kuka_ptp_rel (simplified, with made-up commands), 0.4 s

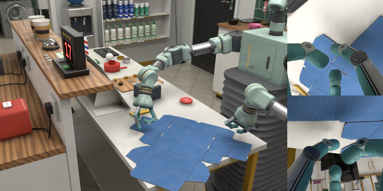R joints 80 22 -86 61 -111 62 105, 715 -90 820, 38 38 -84, -16 93 34, 9, tips 0 0 147, 16 9 108, -16 10 108. L joints 50 48 -52 130 -129 112 128, 342 149 823, -13 -37 -92, -5 93 -37, 9, tips 0 0 147, 17 -9 108, -17 -10 108. Torso joints 283. Base. Camera 1259 971 1531, -43 -80 -42, -88 47 0

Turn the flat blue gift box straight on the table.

R: PTP_REL {A1 -0.03, A2 0.05, A3 -0.04, A4 0.19, A5 -0.09, A6 -0.04, A7 0.20}
R: GRIP(9.1)
L: PTP_REL {A1 -0.02, A2 -0.04, A3 -0.10, A4 -0.08, A5 -0.04, A6 -0.11, A7 0.01}
L: GRIP(9.4)
